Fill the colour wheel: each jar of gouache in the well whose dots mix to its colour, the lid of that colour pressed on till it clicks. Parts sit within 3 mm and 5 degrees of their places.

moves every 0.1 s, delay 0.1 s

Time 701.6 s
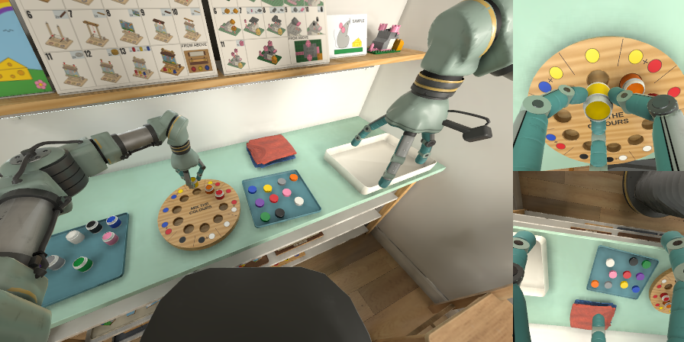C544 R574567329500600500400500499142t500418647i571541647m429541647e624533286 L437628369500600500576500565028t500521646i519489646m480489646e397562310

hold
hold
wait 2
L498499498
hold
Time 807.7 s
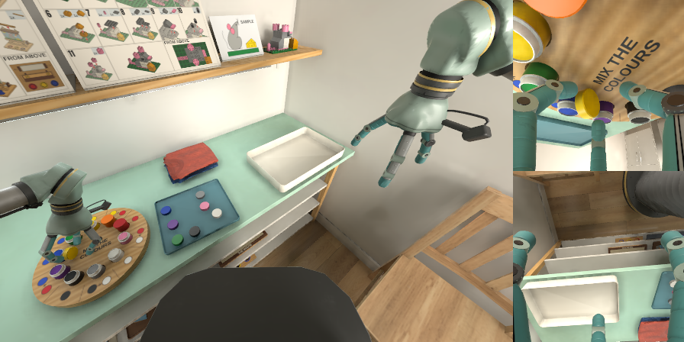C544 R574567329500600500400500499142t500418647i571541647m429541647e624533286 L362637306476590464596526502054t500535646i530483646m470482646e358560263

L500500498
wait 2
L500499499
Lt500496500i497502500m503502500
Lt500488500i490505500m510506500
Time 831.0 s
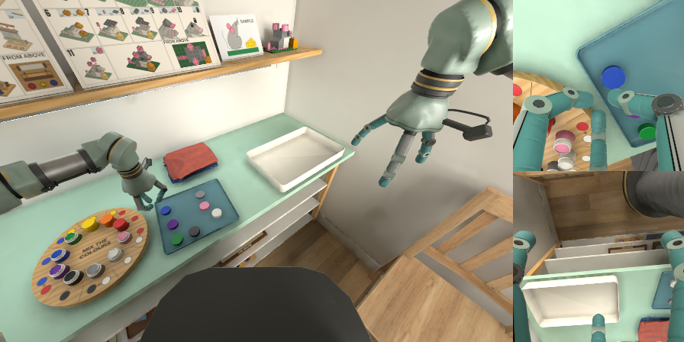C544 R574567329500600500400500499142t500418647i571541647m429541647e624533286 L407632346499600500586501552017t500520643i513493641m487493641e371562287

hold
hold
hold
hold
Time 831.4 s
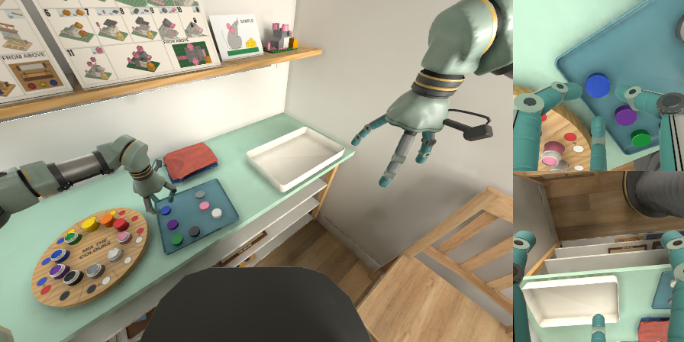C544 R574567329500600500400500499142t500418647i571541647m429541647e624533286 L411635348500600500587500549044t500530647i526485647m474485646e373564289

hold
hold
L499499499
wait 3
L500510499
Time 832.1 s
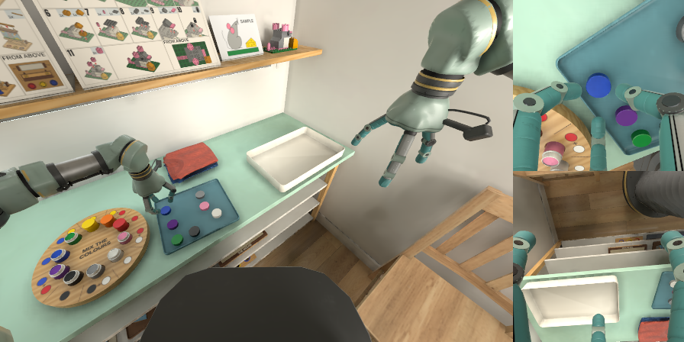C544 R574567329500600500400500499142t500418647i571541647m429541647e624533286 L411635348500600500587500549044t500530647i526485647m474485646e373564289

L500522499
L500528499
L500523500
L500515500
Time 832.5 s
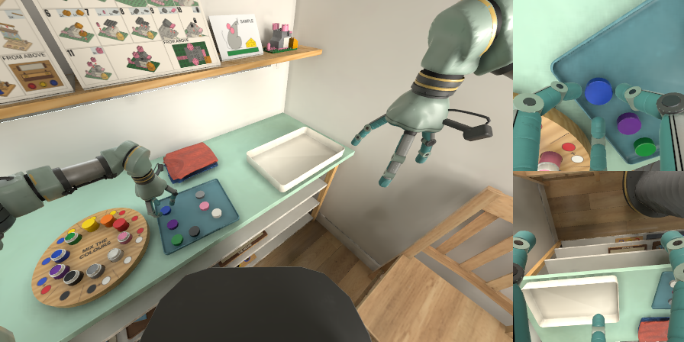C544 R574567329500600500400500499142t500418647i571541647m429541647e624533286 L411641348500600500587500549044t500530647i526485647m474485646e374567289

L500509499
hold
hold
L500500499500501500500
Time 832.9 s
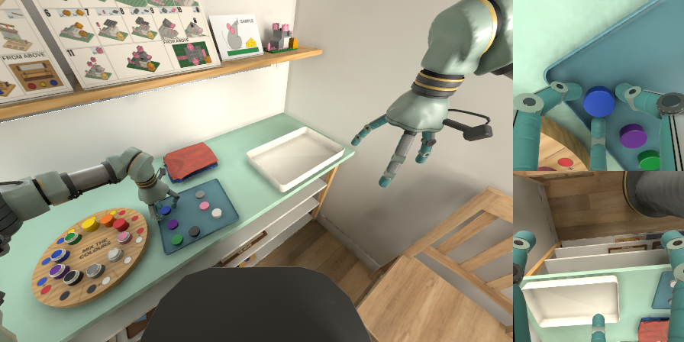C544 R574567329500600500400500499142t500418647i571541647m429541647e624533286 L411646348500600500587500549044t500530647i526485647m474485646e374570290

Lt500496500i496502500m503502500
Lt500489500i490505500m509506500
L501500498500500500500t500496499i494503499m505503499
Lt500491497i486508495m513507495
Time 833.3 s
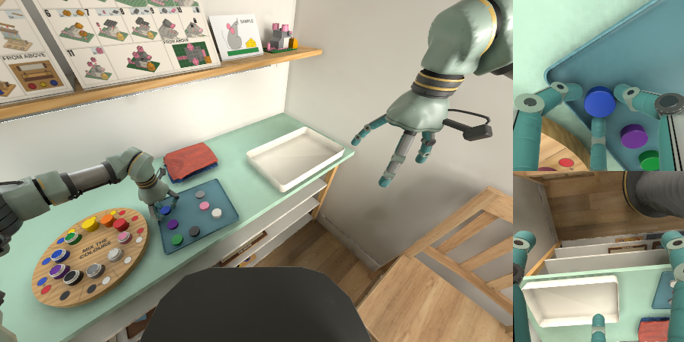C544 R574567329500600500400500499142t500418647i571541647m429541647e624533286 L411646348500600500587500548039t500526647i525485647m476486647e374569290

Lt500485493i478513489m519511490
L501500498t500483493i478513489m520511490
L500498498t500485494i479512490
L498486497
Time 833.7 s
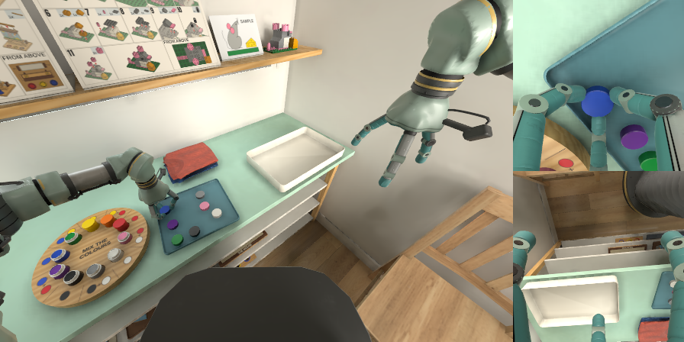C544 R574567329500600500400500499142t500418647i571541647m429541647e624533286 L411646348500600500587500549030t500522646i521488646m480489645e374570290

L493473493
L481460486
L467459475
L455466466
